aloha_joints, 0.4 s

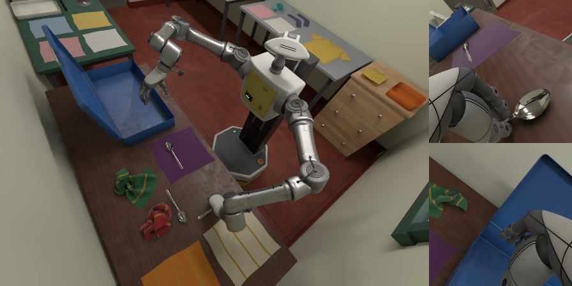R joints 89 69 -61 97 -103 81 -131, 649 -217 1044, 0 0 -100, 100 0 0, 104, tips 9 -10 133, 25 112 135, 7 113 135, -11 113 131. L joints 80 69 -89 80 139 -65 -82, 645 357 801, 0 0 -100, 6 100 0, 2, tips 17 -41 134, 26 -59 135, 6 -59 135, -11 -44 64. Torso joints 580. Base. Camera 905 474 1776, -40 -36 -84, -81 58 14
[1.401, 1.211, -1.551, 1.390, 2.424, -1.139, -1.438, 0.02, 0.017, -0.041, 0.134, 0.026, -0.059, 0.135, 0.006, -0.059, 0.135, -0.011, -0.044, 0.064, 1.553, 1.203, -1.056, 1.693, -1.794, 1.417, -2.290, 1.00, 0.009, -0.010, 0.133, 0.025, 0.112, 0.135, 0.007, 0.113, 0.135, -0.011, 0.113, 0.131, 0.580, 0.000, 0.000, 0.000]

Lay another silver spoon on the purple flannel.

[1.422, 1.227, -1.540, 1.406, 2.422, -1.158, -1.414, 0.00, 0.018, -0.051, 0.131, 0.025, -0.054, 0.133, 0.006, -0.055, 0.133, -0.011, -0.045, 0.061, 1.553, 1.203, -1.056, 1.693, -1.793, 1.417, -2.290, 1.00, 0.009, -0.010, 0.133, 0.025, 0.112, 0.135, 0.007, 0.113, 0.135, -0.011, 0.113, 0.131, 0.580, 0.000, 0.000, 0.000]
